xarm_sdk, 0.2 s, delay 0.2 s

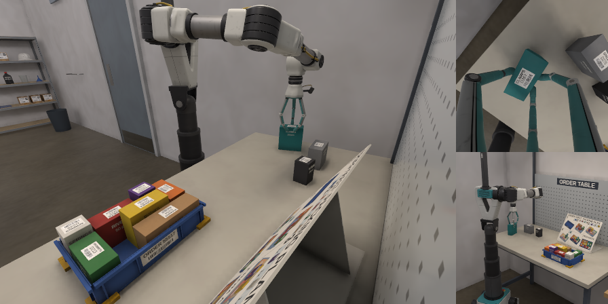R 519 27 113, 0 0 -100, -9 -100 0, 46, tips 0 -49 200, 16 12 200, -16 12 200. Base. Camera 470 -982 432, -23 88 -41, 97 24 -4
arm.set_servo_cartesian([518.9, 27.5, 112.9, 179.9, -0.1, -5.4])
arm.set_gripper_position(222)
arm.move_thumb(0.0, -48.8, 199.6)
arm.move_index(15.7, 11.5, 200.1)
arm.move_middle(-15.5, 11.8, 200.2)
base.move(0.0, 0.0, 0.0)

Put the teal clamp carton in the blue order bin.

arm.set_servo_cartesian([518.2, 25.6, 124.7, 179.9, -0.1, -5.4])
arm.set_gripper_position(148)
arm.move_thumb(0.0, -28.3, 197.5)
arm.move_index(4.8, -8.2, 194.2)
arm.move_middle(-5.3, 0.4, 195.9)
base.move(0.1, 0.0, 0.0)
